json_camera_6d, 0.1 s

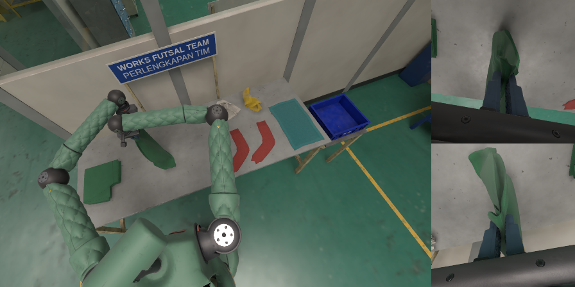R -483 -34 1137, 5 31 95, -96 29 -4, 9. L -517 -144 1199, 10 50 86, 96 -28 5, 9. Base. Camera 2160, -9 -46 -88
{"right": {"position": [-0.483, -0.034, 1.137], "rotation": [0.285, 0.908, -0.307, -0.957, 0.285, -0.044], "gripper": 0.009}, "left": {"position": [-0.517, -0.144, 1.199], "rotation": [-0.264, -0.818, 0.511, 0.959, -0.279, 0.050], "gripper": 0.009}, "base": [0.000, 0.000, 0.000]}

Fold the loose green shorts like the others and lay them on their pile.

{"right": {"position": [-0.509, -0.017, 1.146], "rotation": [0.286, 0.909, -0.304, -0.957, 0.285, -0.048], "gripper": 0.005}, "left": {"position": [-0.544, -0.127, 1.209], "rotation": [-0.265, -0.819, 0.509, 0.959, -0.278, 0.051], "gripper": 0.004}, "base": [0.000, 0.000, 0.000]}
